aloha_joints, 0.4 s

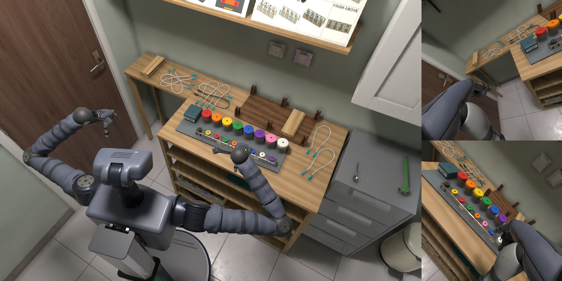R joints 33 75 -8 135 71 -92 45, 423 -321 1080, 0 0 -100, 100 0 0, 72, tips 15 -12 123, 15 106 124, 6 44 74, -10 40 66, -22 39 59. L joints 74 77 -39 131 82 -97 49, 419 310 1149, 0 0 -100, -100 0 0, 96, tips 15 12 123, 21 -106 124, 4 -106 125, -13 -107 122, -28 -104 102. Torso joints 695. Base. Camera -271 -397 2204, 56 17 -81, 25 -97 -3
[1.300, 1.335, -0.672, 2.284, 1.426, -1.688, 0.851, 1.00, 0.015, 0.012, 0.123, 0.021, -0.106, 0.124, 0.004, -0.106, 0.125, -0.013, -0.107, 0.122, -0.028, -0.104, 0.102, 0.575, 1.303, -0.143, 2.348, 1.235, -1.607, 0.781, 0.75, 0.015, -0.012, 0.123, 0.015, 0.106, 0.124, 0.006, 0.044, 0.074, -0.010, 0.040, 0.066, -0.022, 0.039, 0.059, 0.695, 0.000, 0.000, 0.000]

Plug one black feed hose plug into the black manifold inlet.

[1.302, 1.323, -0.677, 2.281, 1.419, -1.695, 0.855, 1.00, 0.015, 0.012, 0.123, 0.021, -0.106, 0.124, 0.004, -0.106, 0.125, -0.013, -0.107, 0.122, -0.028, -0.104, 0.102, 0.559, 1.313, -0.130, 2.344, 1.240, -1.596, 0.775, 0.75, 0.015, -0.012, 0.123, 0.016, 0.106, 0.124, 0.006, 0.044, 0.074, -0.010, 0.040, 0.066, -0.022, 0.039, 0.059, 0.695, 0.002, 0.000, 0.055]
